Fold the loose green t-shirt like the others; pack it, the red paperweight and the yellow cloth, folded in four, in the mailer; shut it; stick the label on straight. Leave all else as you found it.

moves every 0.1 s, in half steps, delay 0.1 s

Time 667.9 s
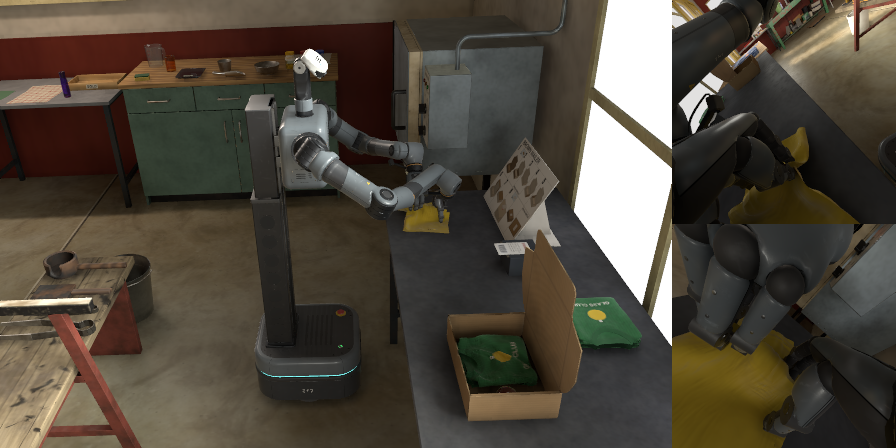C529 R589797803501600501497499600057t516506624i526578625m506578625r485578621e526739720 L562786800499600499494501600000t516465624i524449625m506449625r487452621e513753896

Rt501502500i500499500m500499500r500498500
Rt502513499i499492499m500495499r501493500
Rt502527496i499485497m500491498r501493500
R500508500t503537492i498480495m500489497
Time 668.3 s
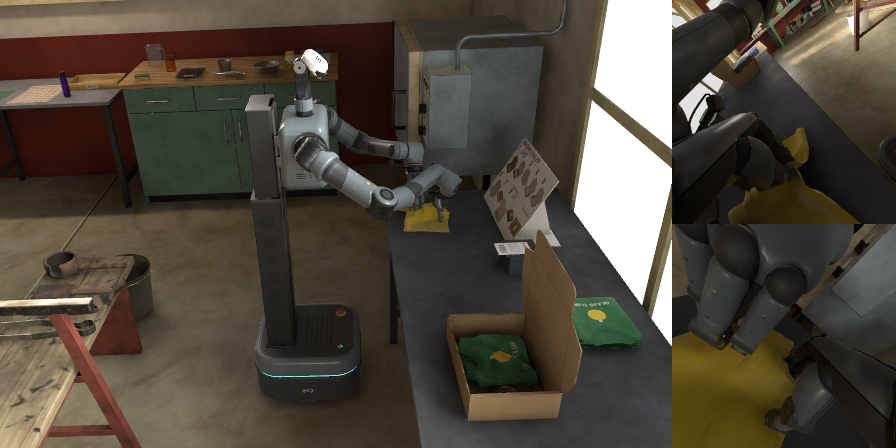C529 R589797803501600502497498600037t516517623i526569624m506572624r485571621e526739720 L562786800499600499494501600000t516465624i524449625m506449625r487452621e513753896

Rt503528494i499485496m500490498r501493500
R499506502t501508499i499493499m500493500r501491500
R498504499t500495503i500498501m500495501r501491500
R498506499t499492503i500499501m500497501r501493500
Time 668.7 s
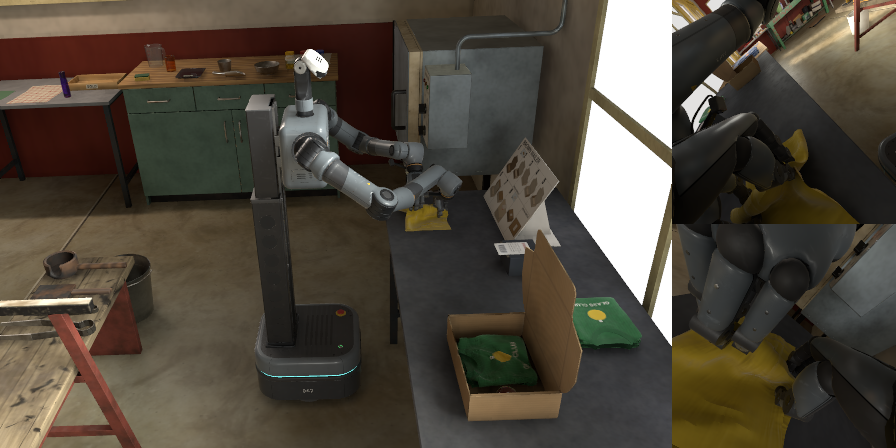C529 R589798804500600503497497600005t518539619i525557622m506563622r486563621e526740720 L562786800499600499494501600000t516465624i524449625m506449625r487452621e513753896

R499508497t499493502i500500501m500497501r501494500
Rt499493502i500500501m500498501
R500510496t499493502i500501501r500497500
Rt499493502i500501501r500498500
